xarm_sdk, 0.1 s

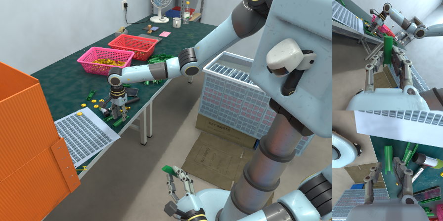R 496 -469 33, 1 0 -100, 60 -80 0, 32. L 396 -12 158, 0 -100 0, -75 0 67, 22. Camera 576 346 744, -28 -72 -64, -94 33 5
right.set_servo_cartesian([495.8, -468.7, 33.1, 179.8, -0.5, 36.8])
right.set_gripper_position(263)
left.set_servo_cartesian([396.4, -12.2, 157.8, 90.0, -48.2, 0.1])
left.set_gripper_position(177)

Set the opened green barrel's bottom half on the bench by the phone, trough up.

right.set_servo_cartesian([488.0, -443.3, 59.6, 184.2, -4.1, 37.2])
left.set_servo_cartesian([396.2, -12.2, 157.9, 90.0, -48.4, 0.0])
left.set_gripper_position(0)
